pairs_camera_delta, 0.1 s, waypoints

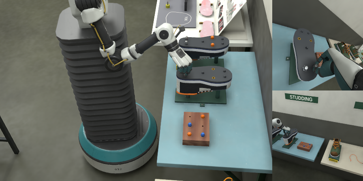R 234 -88 1701, 9 70 71, 71 45 -54, 2, tips 15 35 125, 16 58 126, 6 44 68, -10 41 60, -22 40 54. Base. Camera 1338, -8 -71 -70

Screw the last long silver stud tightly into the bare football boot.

position x=+1 y=+1 z=+2 rotation rx=+1.0 ry=+10.9 rz=+11.3 grip=-1 thumb thumb_x=+1 thumb_y=+15 thumb_z=-5 index index_x=+2 index_y=-11 index_z=-4 middle middle_x=+0 middle_y=+0 middle_z=+0 ring ring_x=+0 ring_y=+1 ring_z=+0 little little_x=+1 little_y=+0 little_z=+0 | base forward=+0 left=+0 turn_left=+0.0
